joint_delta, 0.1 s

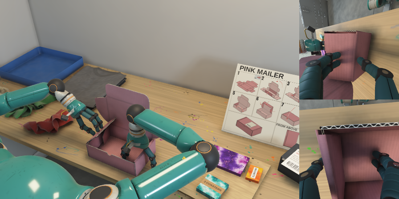R joints 115 65 -70 117 96 -90 -10, 458 -121 16, 0 2 -100, 3 100 2, 112, tips 0 -65 146, 12 64 146, -12 64 146. L joints 84 76 -36 116 118 -65 -37, 466 87 95, -3 -74 -67, 3 67 -74, 40, tips 0 28 145, 12 -28 147, -12 -29 147. Torso joints 313. Base. Camera -320 -630 954, 71 41 -57, 47 -88 -4

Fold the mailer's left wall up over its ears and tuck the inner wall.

R496490488497489497505499t500500500i500501500m500500500 L574476453498447439568499t500500500i500501500m500502500 B500500500
